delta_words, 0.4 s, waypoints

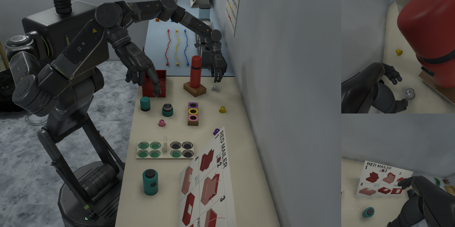R -86 521 815, 0 100 0, 80 0 -59, 96, tips 15 -12 123, 24 105 124, 6 106 125, -10 40 66, -22 39 59. L 249 901 1487, -1 100 0, -26 0 96, 42, tips 15 -18 124, 24 -75 125, 6 -75 125, -10 -40 66, -21 -39 60. Base. Camera 1778, 0 61 79, 100 0 0

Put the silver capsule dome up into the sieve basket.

R up 1 away 1 tipaway 0t500500500i499500500m500500500r500500500l500500500 L right 6 down 22 near 4 cw 1 close 1t500500500i500500500m500501500r500500500l500500500 B500500500
